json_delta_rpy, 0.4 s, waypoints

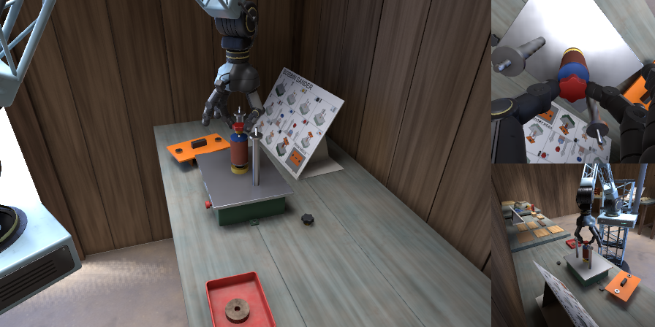R 700 0 253, 0 0 -100, -21 98 0, 30, tips 0 -28 175, 30 95 177, 0 25 177, -30 96 176. Camera 56 -635 663, 62 59 -52, 68 -73 -1

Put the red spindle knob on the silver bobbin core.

{"arm": {"position": {"x": 0.3, "y": 1.5, "z": -7.9}, "grip": 0.10, "thumb": {"thumb_x": 0.0, "thumb_y": 15.8, "thumb_z": -5.5}, "middle": {"middle_x": 0.0, "middle_y": -24.5, "middle_z": -9.8}, "ring": {"ring_x": 0.0, "ring_y": 0.1, "ring_z": -0.1}}}
